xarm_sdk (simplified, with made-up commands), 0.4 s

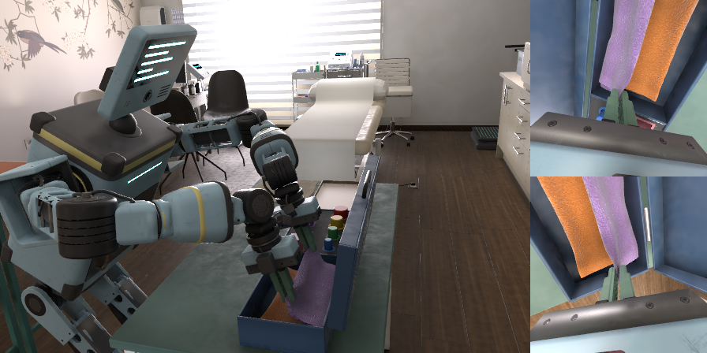R 614 -221 113, 32 -1 -95, 95 -1 32, 6. L 617 -7 114, 33 0 -95, -95 1 -33, 4. Base. Camera 840 -1014 654, -29 90 -32, 95 29 -7
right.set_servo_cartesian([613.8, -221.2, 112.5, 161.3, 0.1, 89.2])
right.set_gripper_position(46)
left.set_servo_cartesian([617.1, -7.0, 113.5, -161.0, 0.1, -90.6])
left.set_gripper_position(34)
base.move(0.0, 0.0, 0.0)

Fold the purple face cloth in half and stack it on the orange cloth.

right.set_servo_cartesian([591.9, -221.4, 93.5, 159.0, 0.1, 89.2])
right.set_gripper_position(58)
left.set_servo_cartesian([595.6, -7.2, 94.7, -158.7, 0.1, -90.6])
left.set_gripper_position(26)
base.move(0.0, 0.2, 0.0)
